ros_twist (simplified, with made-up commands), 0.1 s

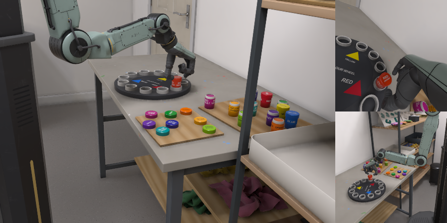R 588 -145 872, 0 0 -100, 91 -41 0, 32, tips 22 21 130, 22 91 132, 8 53 86, -13 50 76. Base. Camera -564 -766 1273, 80 46 -39, 51 -86 3

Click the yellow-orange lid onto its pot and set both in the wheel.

twist: {linear: {x: -0.156, y: -0.152, z: 0.012}, angular: {x: 0.00, y: -0.01, z: -0.18}}
gripper: {position: 0.032}
thumb: {thumb_x: 0.000, thumb_y: 0.000, thumb_z: 0.000}
index: {index_x: 0.000, index_y: 0.000, index_z: 0.000}
middle: {middle_x: 0.000, middle_y: 0.000, middle_z: 0.000}
ring: {ring_x: 0.000, ring_y: -0.010, ring_z: 0.012}
cmd_vel: {linear: {x: 0.000, y: 0.000}, angular: {z: 0.00}}
